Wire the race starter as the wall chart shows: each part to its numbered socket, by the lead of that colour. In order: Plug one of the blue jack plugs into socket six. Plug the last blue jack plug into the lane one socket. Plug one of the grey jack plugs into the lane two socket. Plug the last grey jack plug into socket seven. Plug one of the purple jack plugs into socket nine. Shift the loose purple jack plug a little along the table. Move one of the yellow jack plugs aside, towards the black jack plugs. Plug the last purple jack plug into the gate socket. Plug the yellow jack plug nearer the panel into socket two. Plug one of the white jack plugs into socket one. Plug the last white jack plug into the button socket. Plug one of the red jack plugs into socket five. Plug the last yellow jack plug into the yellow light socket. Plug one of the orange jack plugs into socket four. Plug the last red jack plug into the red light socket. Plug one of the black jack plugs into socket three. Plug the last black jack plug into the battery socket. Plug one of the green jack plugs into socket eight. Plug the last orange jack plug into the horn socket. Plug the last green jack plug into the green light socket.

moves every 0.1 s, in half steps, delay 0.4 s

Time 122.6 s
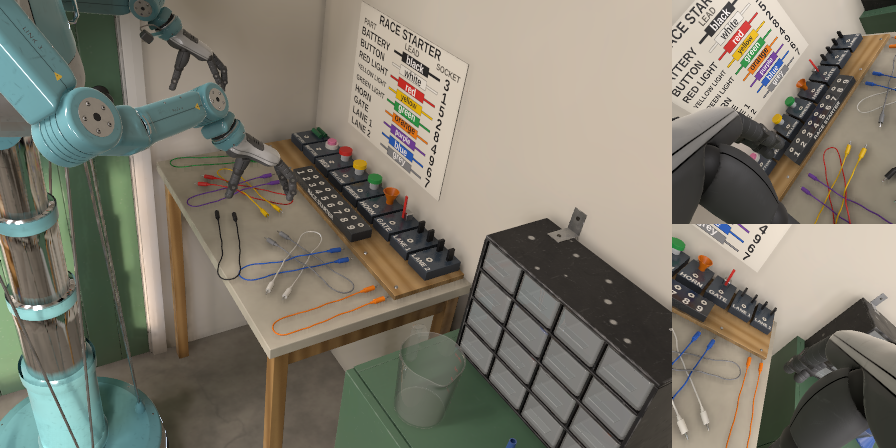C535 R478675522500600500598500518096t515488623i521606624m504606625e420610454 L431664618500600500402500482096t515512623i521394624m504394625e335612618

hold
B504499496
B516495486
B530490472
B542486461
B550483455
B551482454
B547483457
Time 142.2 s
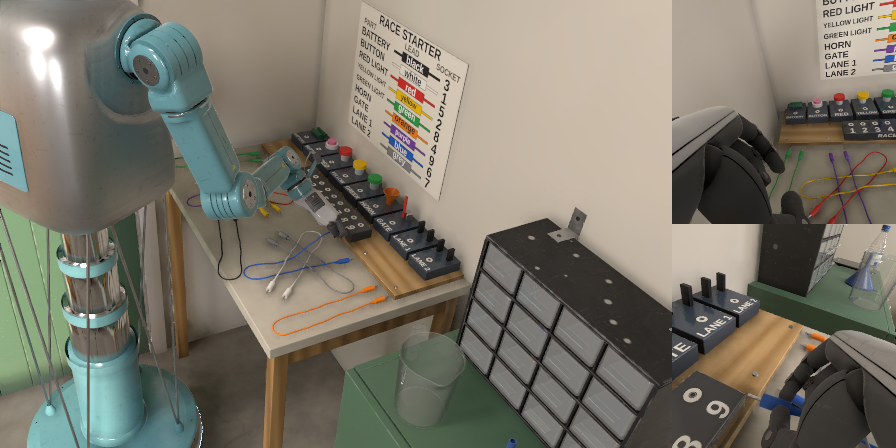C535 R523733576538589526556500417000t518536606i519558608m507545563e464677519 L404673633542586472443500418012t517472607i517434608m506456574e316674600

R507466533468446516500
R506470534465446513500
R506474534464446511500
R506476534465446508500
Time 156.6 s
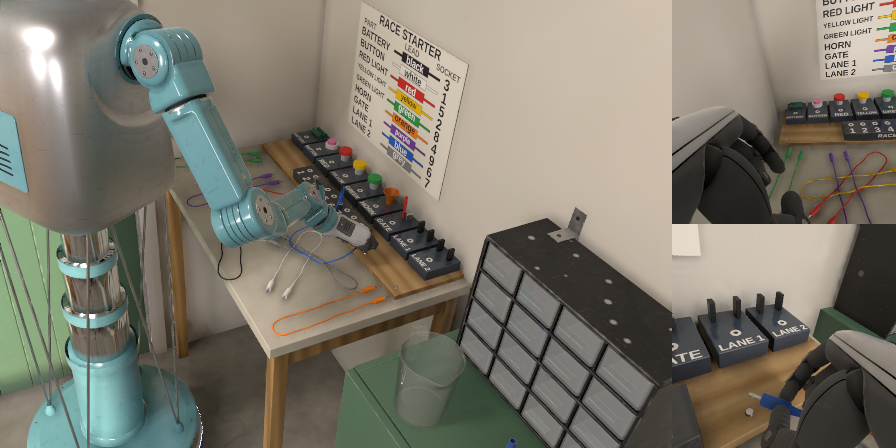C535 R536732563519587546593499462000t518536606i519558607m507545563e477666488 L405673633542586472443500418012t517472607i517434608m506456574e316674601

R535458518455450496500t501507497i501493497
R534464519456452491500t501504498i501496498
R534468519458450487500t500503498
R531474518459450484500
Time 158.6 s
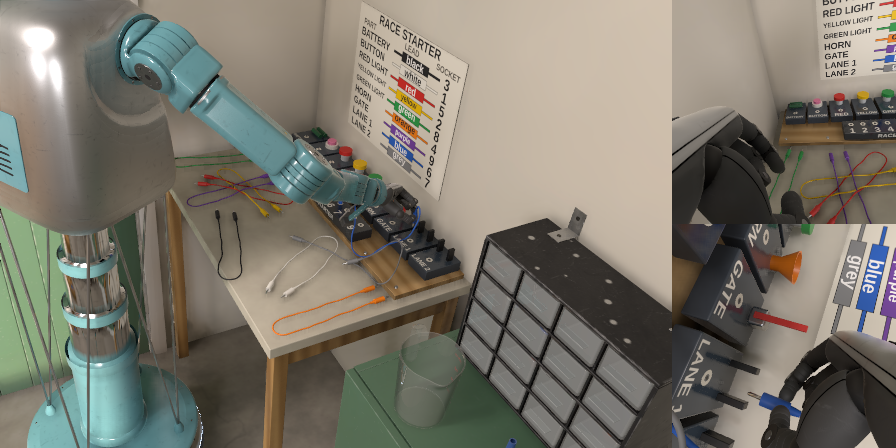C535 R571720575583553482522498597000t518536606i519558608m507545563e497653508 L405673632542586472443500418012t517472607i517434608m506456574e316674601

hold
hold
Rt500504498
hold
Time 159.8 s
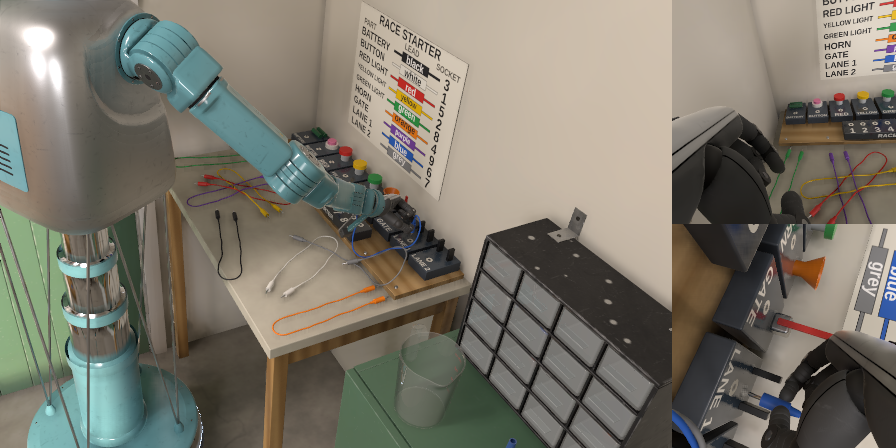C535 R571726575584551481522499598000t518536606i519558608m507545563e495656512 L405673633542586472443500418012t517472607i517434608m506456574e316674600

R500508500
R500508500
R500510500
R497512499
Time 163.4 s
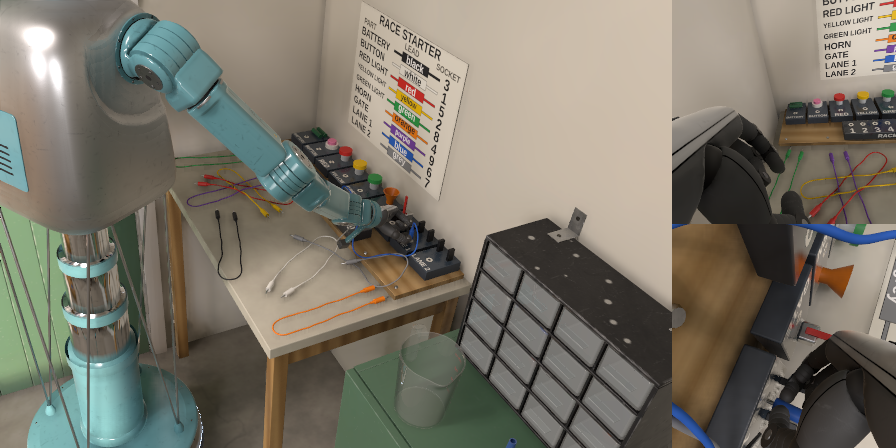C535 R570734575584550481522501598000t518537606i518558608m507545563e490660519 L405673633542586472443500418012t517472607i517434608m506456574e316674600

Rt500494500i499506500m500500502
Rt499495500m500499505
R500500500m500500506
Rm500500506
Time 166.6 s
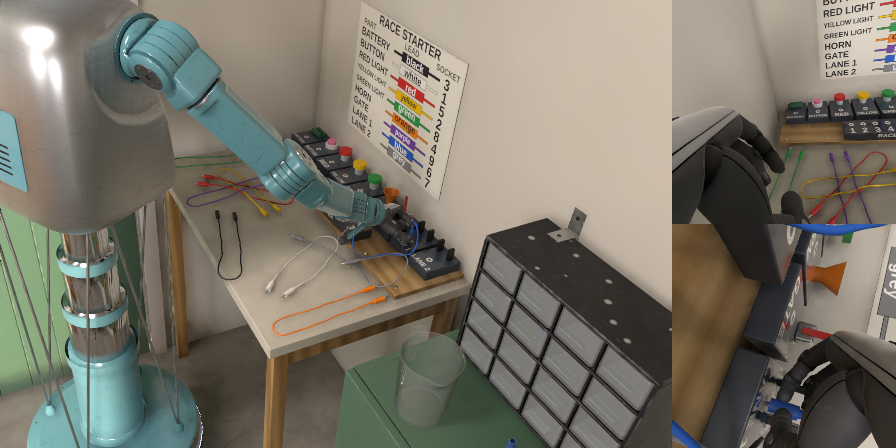C535 R570734576581556482522499597000t516535605i519557608m506544564e491659519 L404673633542586472443500418012t517472607i517434608m506456574e316674600

R503494498
R504492499
hold
hold
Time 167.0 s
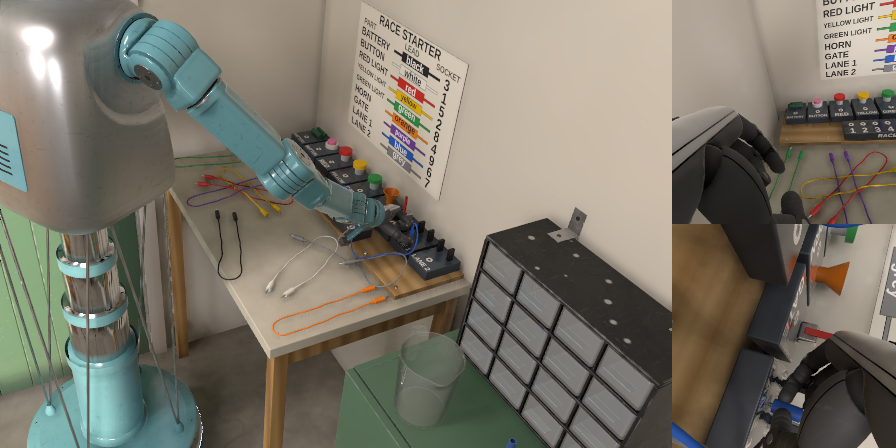C535 R570734576581556482522499597001t516535606i519557608m506545563e491659520 L404673633542586472443500418012t517472607i517434608m506456574e316674600

Rt502510495i502488493
Rt502506497i501492495m500500499
hold
Rt501508496i502491494
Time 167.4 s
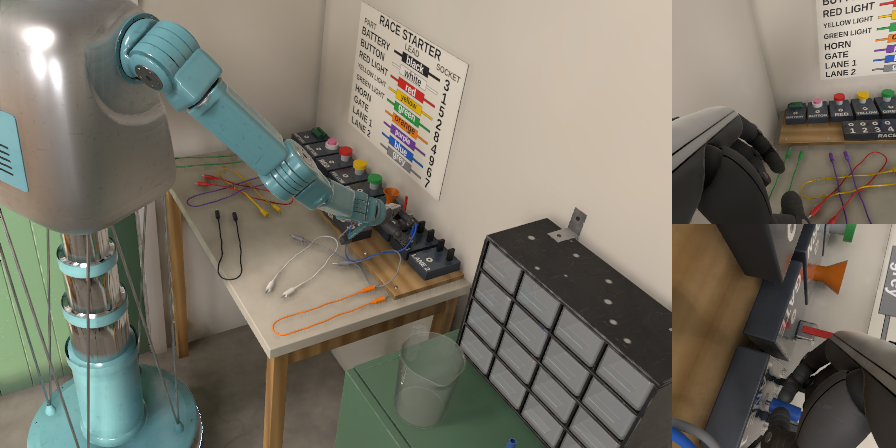C535 R571734576581556482522500598000t518535606i519556608m506545563e492659519 L405673633542586472443500418012t517472607i517434608m506456574e316674600

Rt501506497i501493496
hold
Rt501503499i501496498
Rt501500500i500499500
Rt500499500i500501500
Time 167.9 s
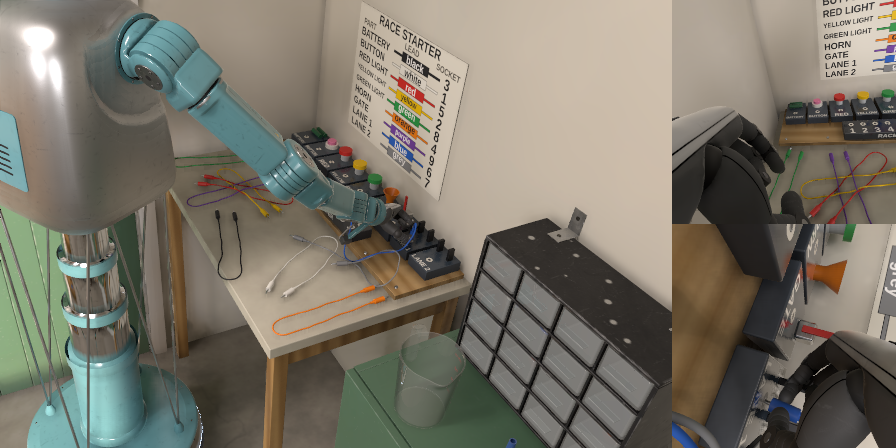C535 R571733576581556482522500598001t518535606i519556608m506545562e492659519 L405673633542586472443500418012t517472607i517434608m506456574e316674600

Rt500498500i500502500
Rt500497500i500503500
R500500500t500497500i500503500
Rt499494500i499507499m500499504
Rt499497501i499506500m500498507
Ri499504500m500499509
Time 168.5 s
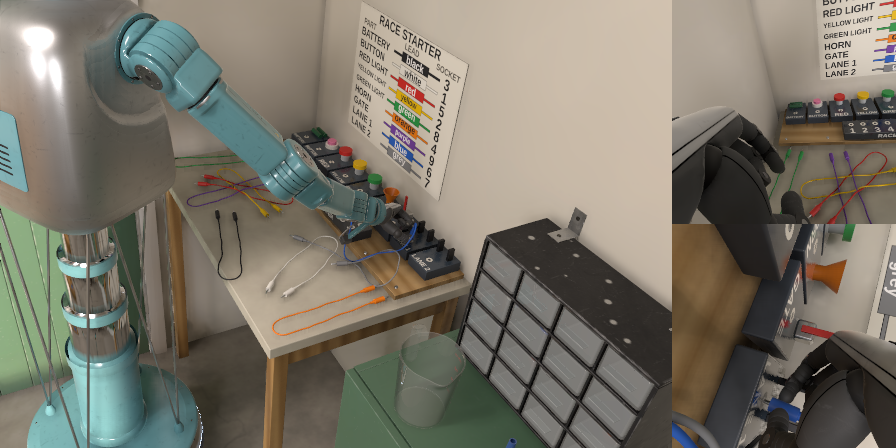C535 R571733576581556482522500597003t518533606i519558608m506545562e492659519 L405673633542586472443500418012t517472607i517434608m506456574e316674600

hold
R500496500m500501505
R500486500m500500502
R502484499t500505500i500495500m500500502
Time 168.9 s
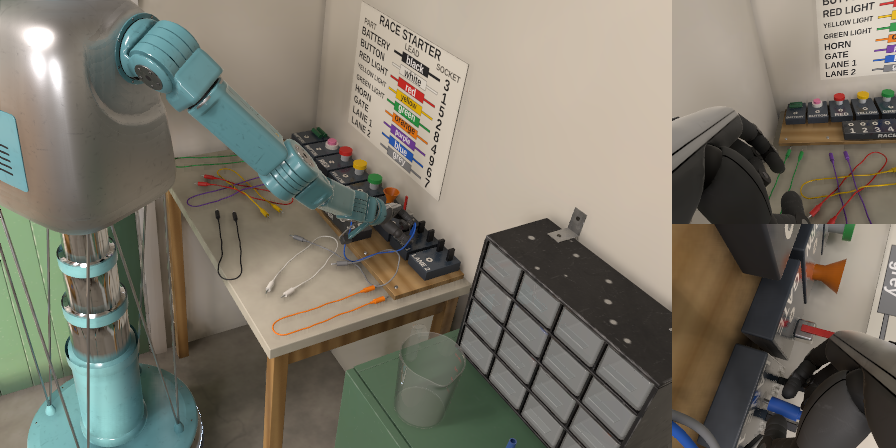C535 R571733576581556482522500597011t518528606i518564608m506543567e492659518 L405673633542586472443500418012t517472607i517434608m506456574e316674600

R502492499
Ri500495500
Rt500502500i501495500
Ri501495500
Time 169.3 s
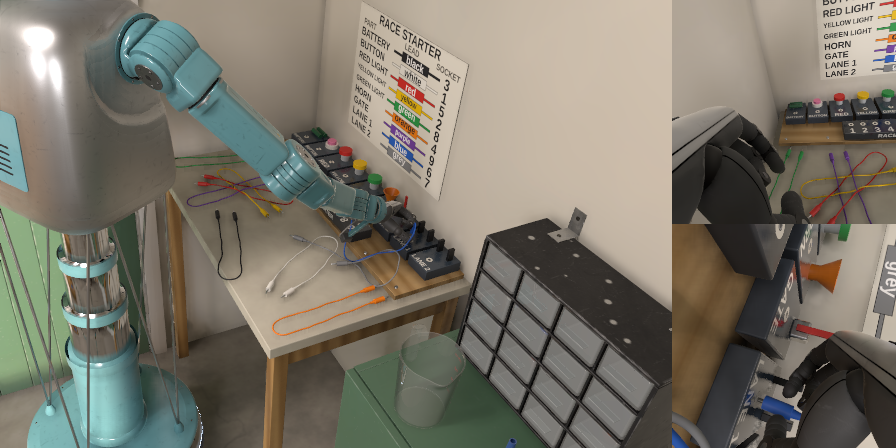C535 R571731576581556482522500598011t517529607i517565608m506543573e492658517 L405673633542586472443500418012t517472607i517434608m506456574e316674600

Rt500502500i501495500
Rt500500498i500497498
Rt501507495i501493495m500500498
R500500500t502513493i503488492m500500497
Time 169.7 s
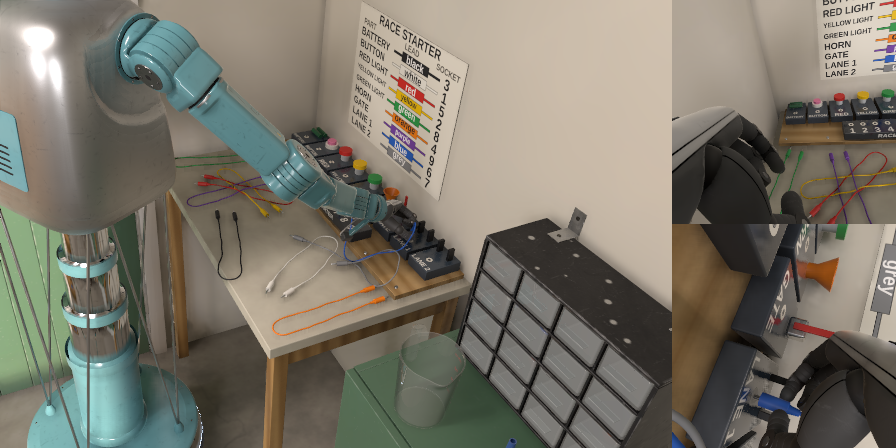C535 R571731576581556482522500597003t517533607i518559608m506543574e493658516 L405673633542586472443500418012t517472607i517434608m506456574e316674600

Rt502514492i503488492m500500497
R499502498t502514493i503486492m500500497
R496508498m500500497
R494514499m500500497
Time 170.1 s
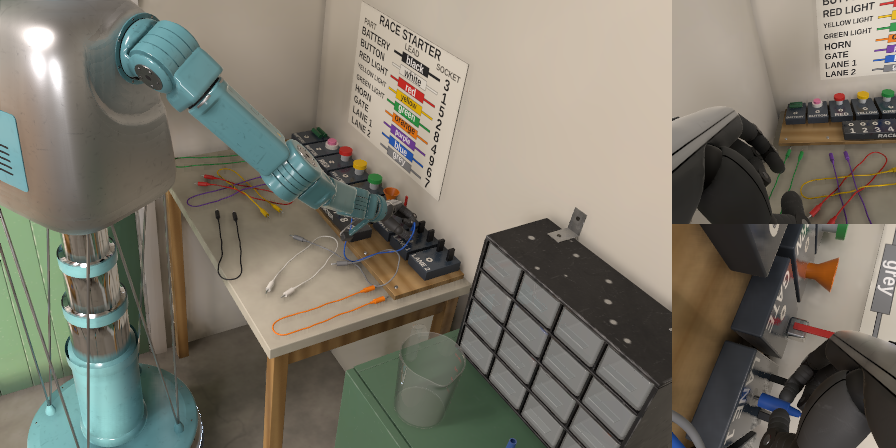C535 R571731576581556482522500598000t518534605i519556607m506543573e493658516 L405673633542586472443500418012t517472607i517434608m506456574e316674600

R493520497m500500497
R495522496
R495524496i503485491m500500497
R495524496
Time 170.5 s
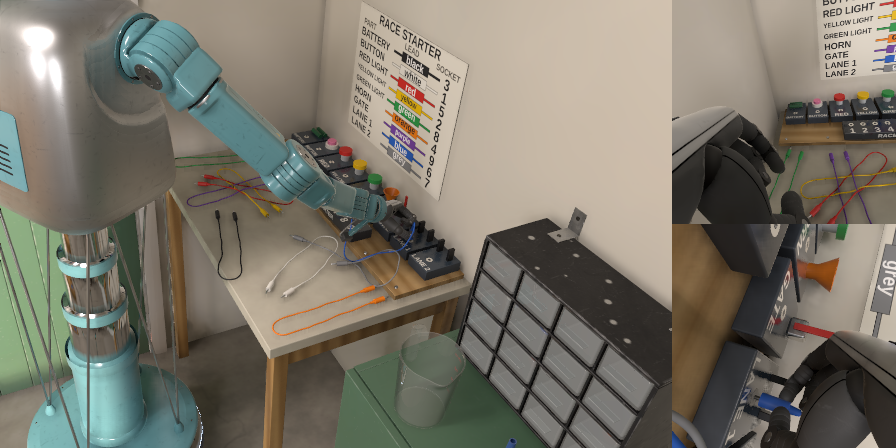C535 R571731576581556482522499597000t518535605i519556608m506543569e493658516 L404673633542586472443500418012t517472607i517434608m506456574e316674600

R495522496
R493522497m500501498
hold
R496514498
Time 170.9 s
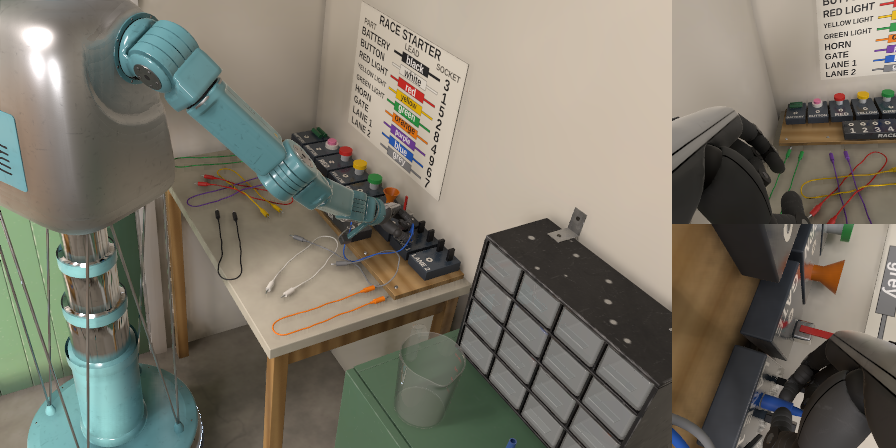C535 R571733576581556482522499597000t516536605i519556608m506544565e491659518 L404673633542586472443500418012t517472607i517434608m506456574e316674600

R499502498
R502496499
hold
hold
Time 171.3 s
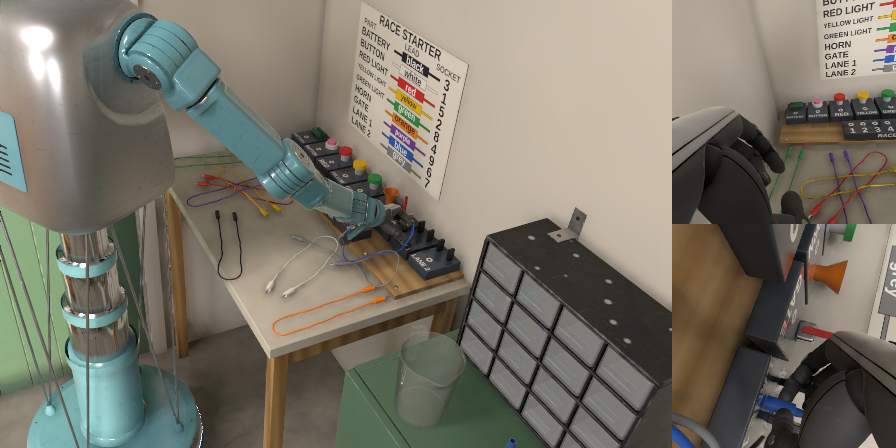C535 R571734576581556482523499597000t515536605i519556608m506544563e491659520 L404673632542586472443500418012t517472607i517434608m506456574e316674600

hold
hold
hold
R501500497
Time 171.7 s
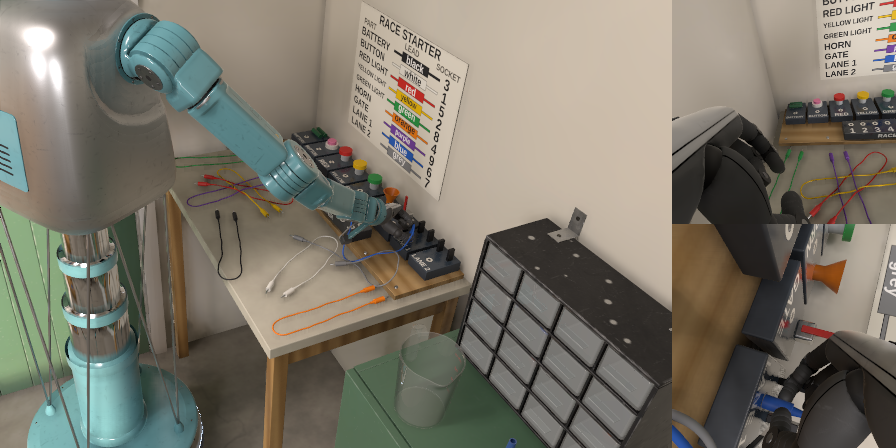C535 R571733576581556482522500598000t517535605i519556608m506545563e492659518 L405673633542586472443500418012t517472607i517434608m506456574e316674600

hold
hold
Rt502514492
Rt501507497i501492496
Rt500500501i500499500
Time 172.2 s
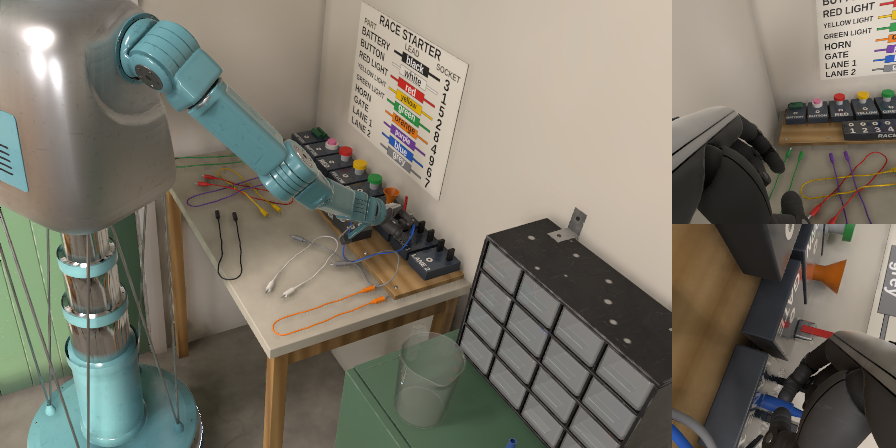C535 R571733576581556482522500598000t517535605i519556608m506545563e492659518 L405673633542586472443500418012t517472607i517434608m506456574e316674600

Rt500499500i500501500
Rt500498500i500502500
Rt500497501i500502500
Rt500496501i500502499
Rt500493500i499509499m500499504
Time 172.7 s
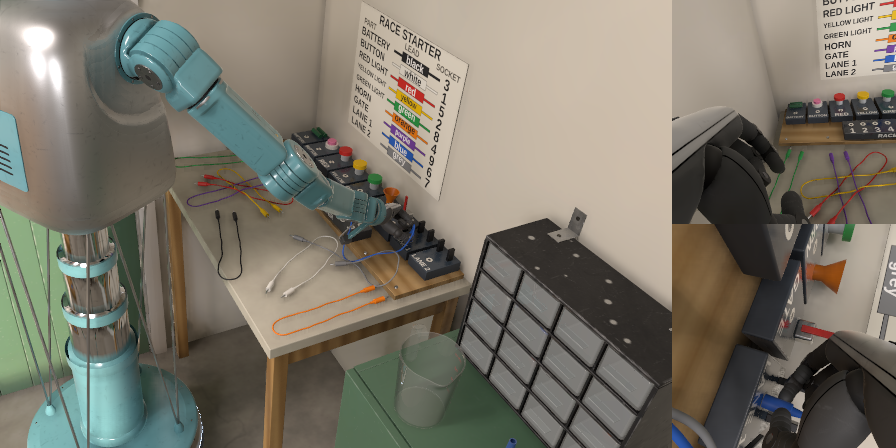C535 R571733576581556482522500597001t516535606i519557609m506545563e492659518 L404673633542586472443500418012t517472607i517434608m506456574e316674600

Rt501496500i499509499m500500506
Ri499505500m500500506
Rm500500506
R497498502m500499505
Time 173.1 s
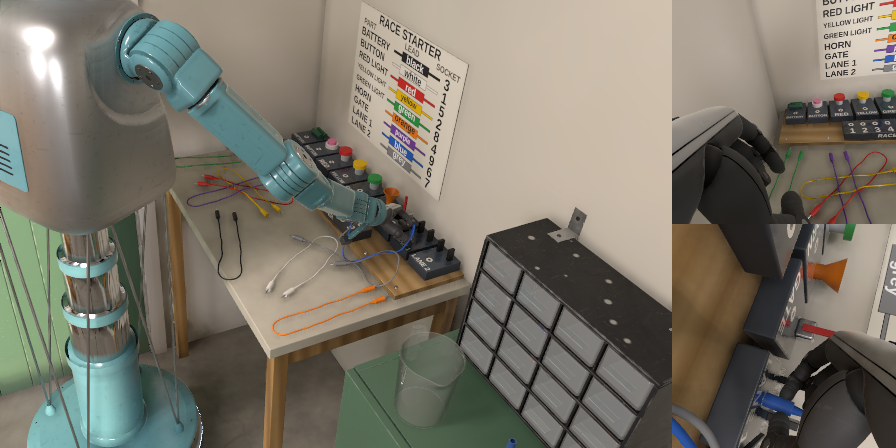C535 R571733575581556482522500597007t516531606i519560608m506544563e492659518 L405673633542586472443500418012t517472607i517434608m506456574e316674600

R492494503i500499500m500500504
R483484504
R477468505
R477452505
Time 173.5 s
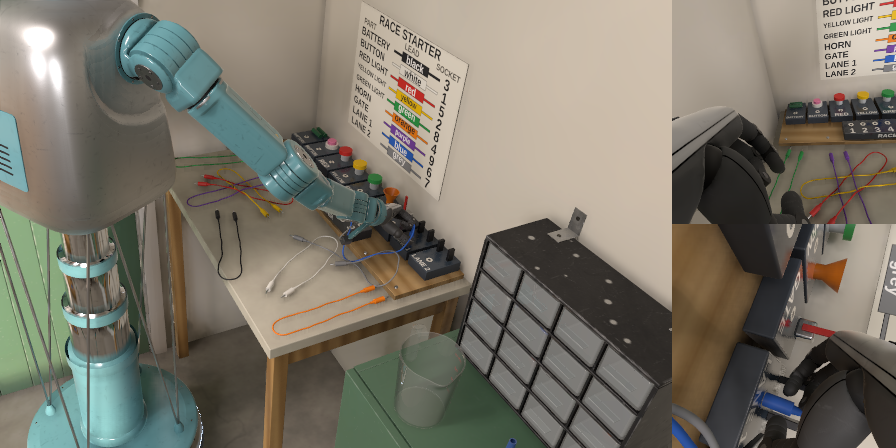C535 R571733576581556482522500597013t517528606i517567608m506544571e492659518 L405673633542586472443500418012t517472607i517434608m506456574e316674600

R483440504
R482426505501496504500
R469416511502486511500
R444420520503476519500
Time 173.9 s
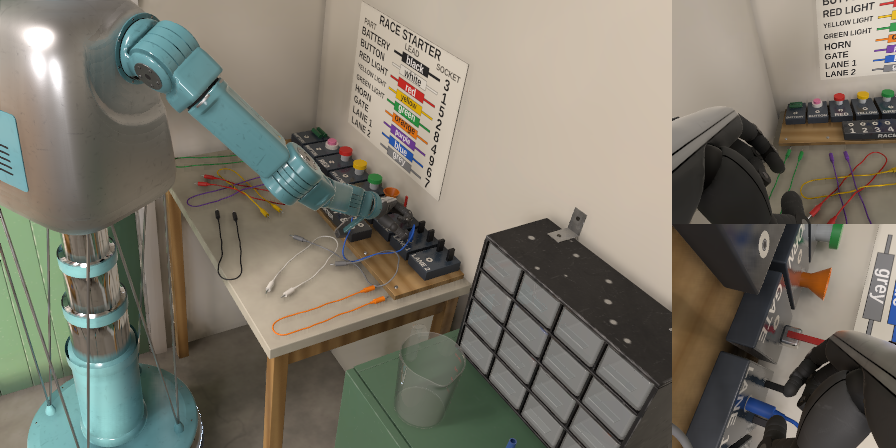C535 R567728577581556482522500597013t517528606i518566608m506544574e493657513 L405673633542586472443500418012t517472607i517434608m506456574e316674600

R416432528502470529500
R397446536501466535500
R391460542500464533500
R391472542497466533500
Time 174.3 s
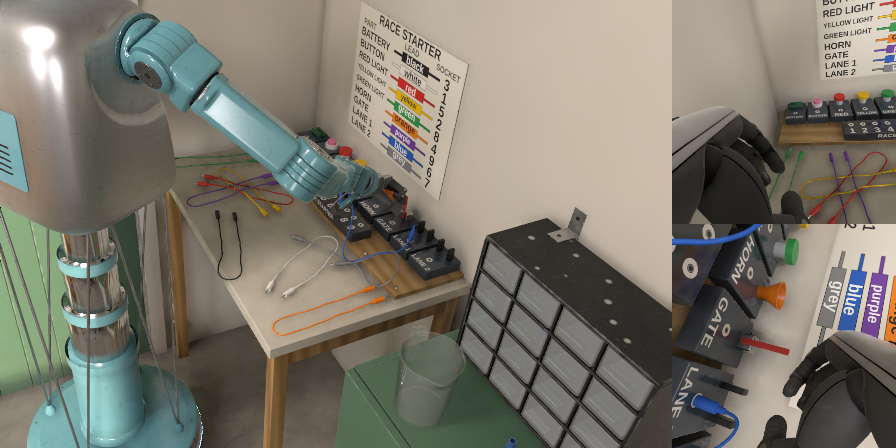C535 R561712579579560488515500599013t517528606i518566608m506544574e500648502 L405673633542586472443500418012t517472607i517434608m506456574e316674600

R399480539496468531500
R419488534497474525500
R446498523498484516500e508490516
R471502514498492508500
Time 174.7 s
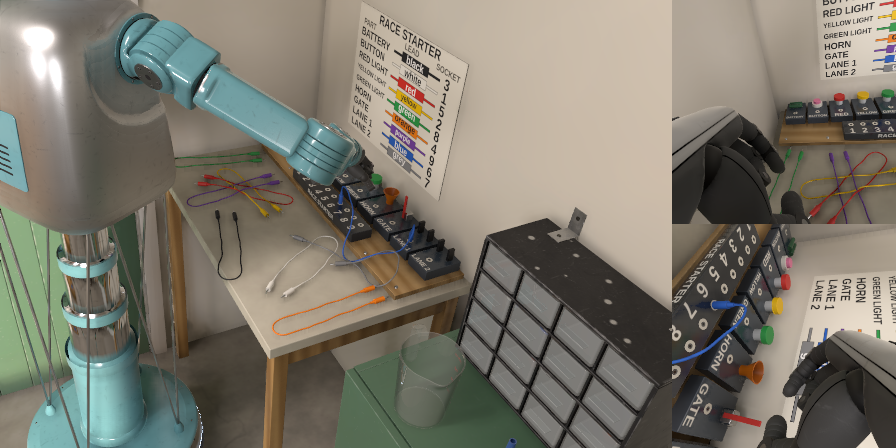C535 R538702587563577506490501600013t517528606i518566608m506544574e506634495 L405673633542586472443500418012t517472607i517434608m506456574e316674600

R490502507
hold
hold
hold
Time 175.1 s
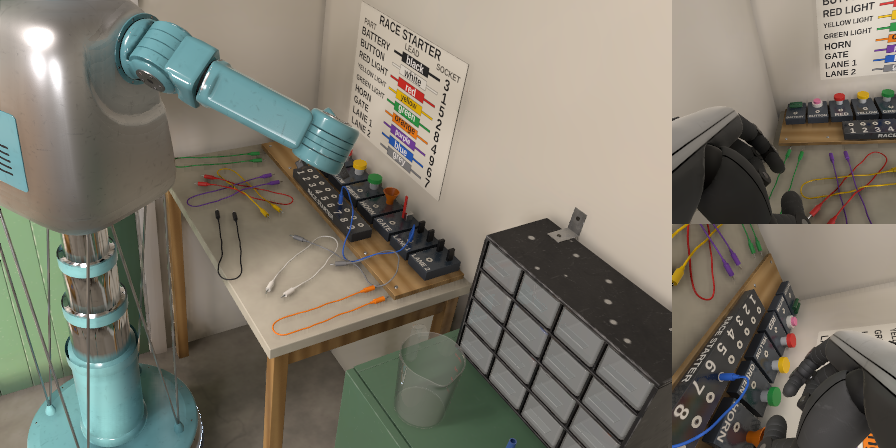C535 R522701593549586512474501597013t517528606i518566608m506544574e508630497 L405673633542586472443500418012t517472607i517434608m506456574e316674600

hold
hold
R501500502
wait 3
B502496500
B506484502
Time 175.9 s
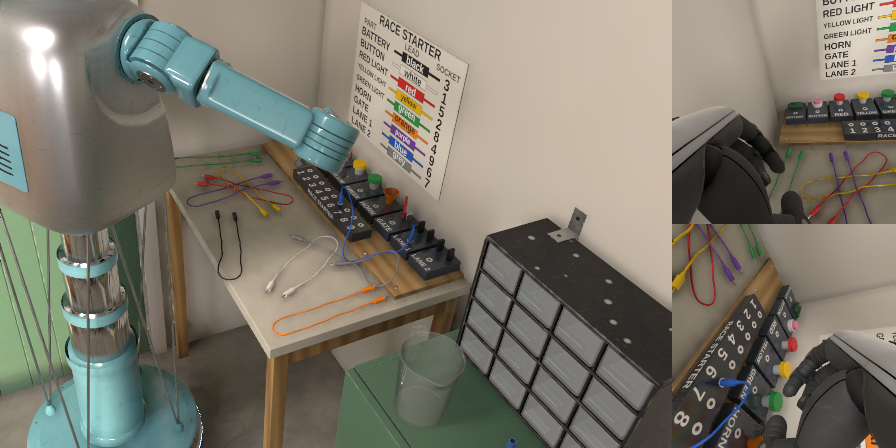C535 R522701594548587513474500597013t517528606i518566608m506544574e508630498 L405673633542586472443500418012t517472607i517434608m506456574e316674600

B511470503
R509504499501500502500 B515460504
B516458505
B513464504
B508478502
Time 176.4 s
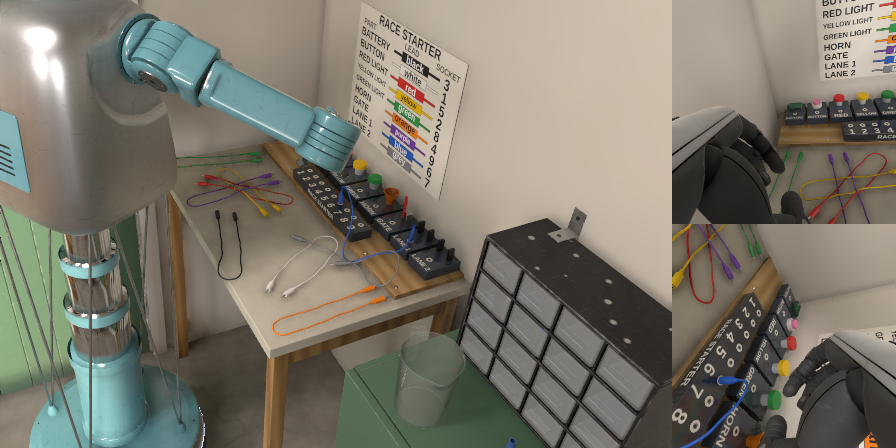C535 R524700594549586513474501596013t517528606i518566608m506544574e511630498 L406673632542586472444500417012t517472607i517434608m506456574e319674600

R493496500
hold
hold
hold
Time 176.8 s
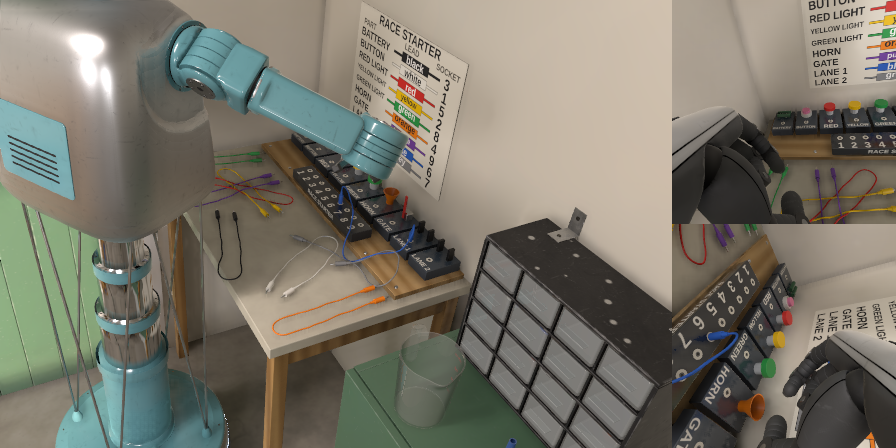C535 R543701593548587514472500596013t517528606i518566608m506544574e530630497 L425673629542587472445500417012t517472607i517434608m506456574e336674596

hold
hold
hold
R498504489497500507500
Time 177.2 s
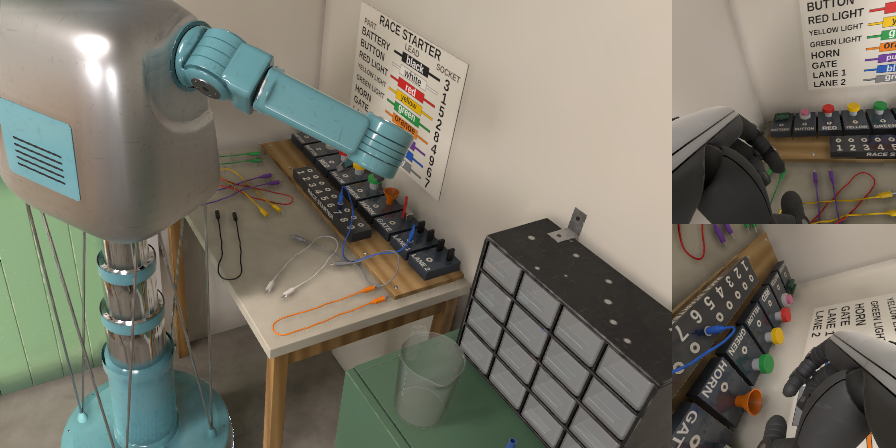C535 R543701593548587514472500596013t517528606i518566608m506544574e532630497 L425673629542586472445500417012t517472607i517434608m506456574e338674596

R496510476495500515500
R496516464493500526500
R494522454489500538500
R493526449488500541500
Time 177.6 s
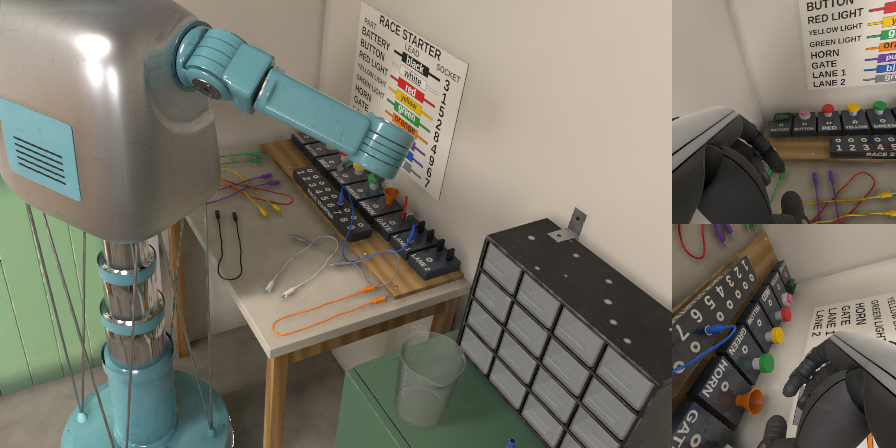C535 R544701592548587514472500596013t517528606i518566608m506544574e532630497 L426673629542586472445500417012t517472607i517434608m506456574e338674596

R493532449488500541500
R492540451487500542500e495514496
R489552447486500545500e487536494
R480572439487500549500e483554504
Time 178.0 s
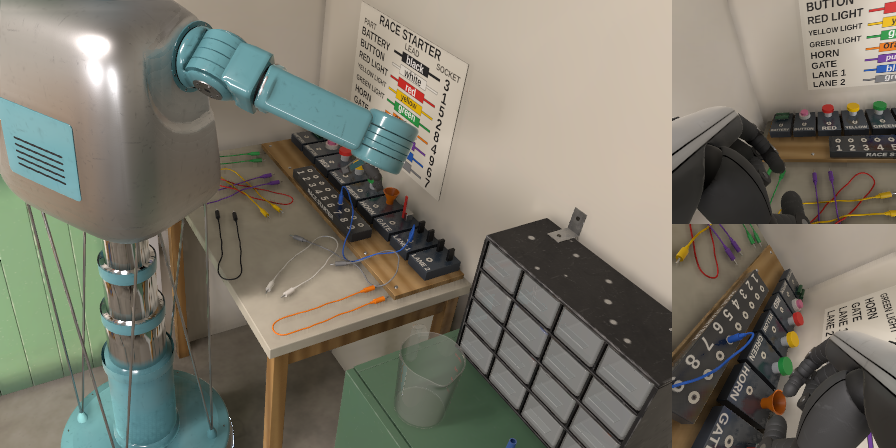C535 R542705585531595509472500596013t517528606i518566608m506544574e533626494 L426673629542586472445500417012t517472607i517434608m506456574e338674596

R477584443489500545500
R477588458494500530500
R479576475496500517500
R484554487
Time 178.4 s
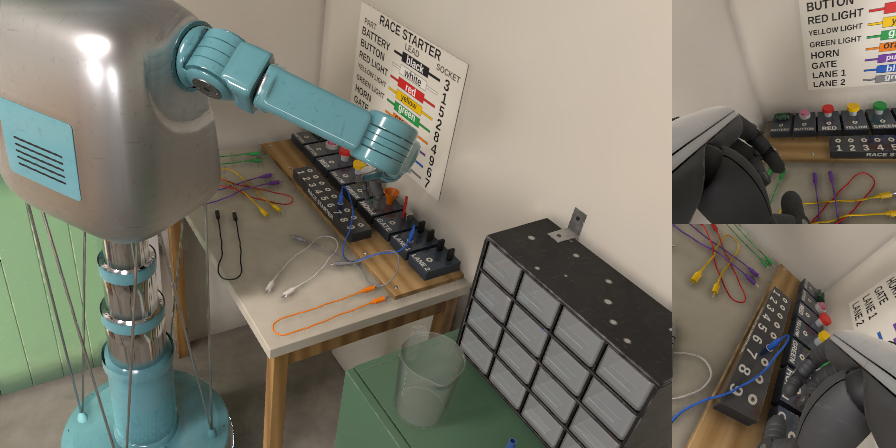C535 R539714573500600499472501596013t517528606i518566608m506544574e532628493 L426673629542586472445500417012t517472607i517434608m506456574e338674596

R491530494
hold
R501502502
hold
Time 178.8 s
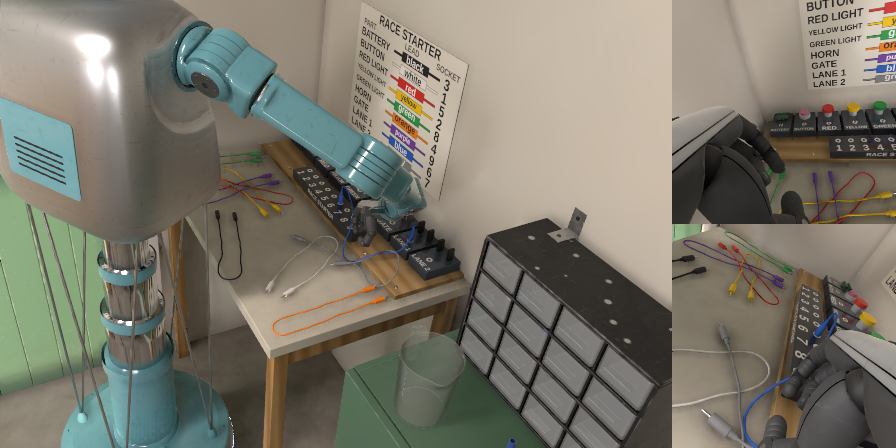C535 R534731563476597494472499596013t517528606i518566608m506544574e527641497 L426673629542586472445500417012t517472607i517434608m506456574e338674596

hold
R496504498497504507500
R492508495495506515500
R490514495494508523500
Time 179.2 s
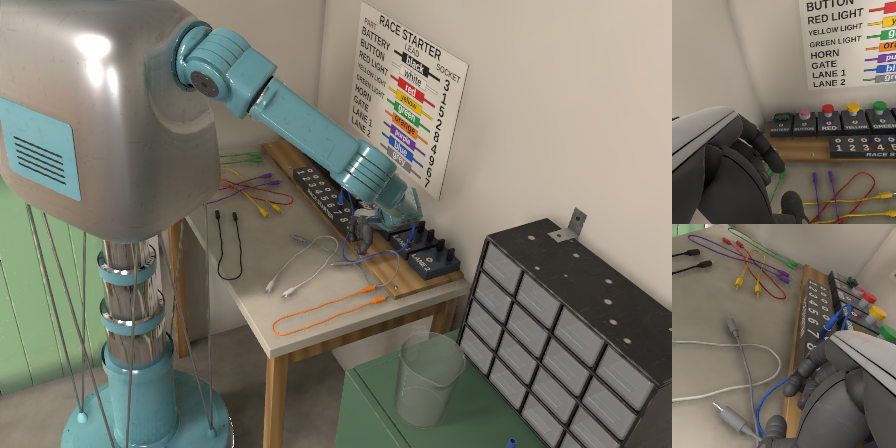C535 R533735563476597493472500596013t517528606i518566608m506544574e526644498 L426673629542586472445500417012t517472607i517434608m506456574e338674596

R488520493492512529500
R488526493492514532500
R488530493494512530500
R487536494497508521500
